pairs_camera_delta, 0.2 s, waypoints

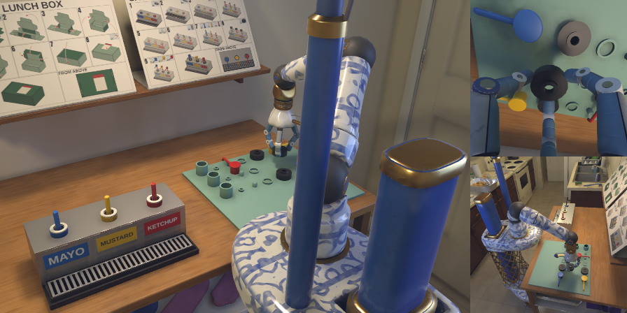R 149 -27 1547, -2 87 48, -96 12 -27, 46, tips 0 -31 146, 28 16 146, -26 15 146. Base. Camera 790, 2 -88 -47

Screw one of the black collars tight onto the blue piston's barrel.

position x=-70 y=+6 z=-76 rotation rx=-0.3 ry=-17.1 rz=-9.3 grip=-15 thumb thumb_x=+0 thumb_y=+9 thumb_z=-3 index index_x=-11 index_y=-6 index_z=-4 middle middle_x=+11 middle_y=-7 middle_z=-4 | base forward=+0 left=+0 turn_left=+0.0
